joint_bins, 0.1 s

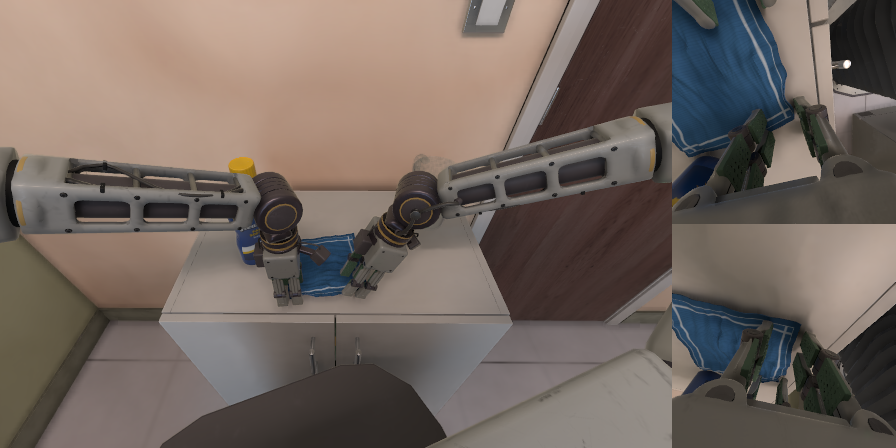R joints -49 117 31 131 -81 41 -21, 432 -189 27, 11 38 -92, -96 27 0, 38. L joints 105 13 -115 101 101 -67 158, 463 -57 19, 0 -1 -100, -96 26 0, 38. Torso joints 253. Camera 101 -29 543, 68 -24 -69, -33 -94 0

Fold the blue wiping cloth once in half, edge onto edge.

128 128 128 128 128 128 128 85 128 128 128 128 128 128 128 88 128
